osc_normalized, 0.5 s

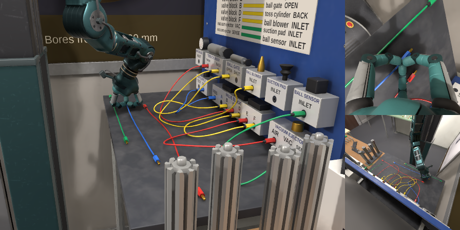R 179 238 14, 6 52 -85, 90 33 27, 4, tips 0 -11 136, 8 5 134, -10 6 136. Base. Camera 55 -895 375, 25 91 -34, 97 -26 1

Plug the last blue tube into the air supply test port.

[0.003, 0.001, 0.187, 0.000, 0.000, 0.000, 1.00, 0.000, 0.025, -0.010, -0.041, -0.025, -0.025, 0.029, -0.015, -0.014, 0.000, 0.000, 0.000]
